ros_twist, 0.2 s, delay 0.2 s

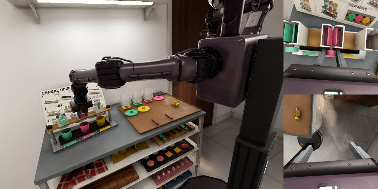R 361 -469 1210, 0 0 -100, 7 -100 0, 110. L 620 521 954, 43 -2 -90, -4 -100 0, 29. Base. Camera -214 698 1355, 74 -57 -36, -63 -77 -8

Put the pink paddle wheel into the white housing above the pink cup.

right_twist: {linear: {x: 0.000, y: 0.000, z: 0.000}, angular: {x: 0.00, y: 0.00, z: 0.00}}
right_gripper: {position: 0.110}
left_twist: {linear: {x: 0.000, y: 0.000, z: 0.000}, angular: {x: 0.00, y: 0.00, z: 0.00}}
left_gripper: {position: 0.043}
cmd_vel: {linear: {x: 0.000, y: 0.000}, angular: {z: 0.00}}
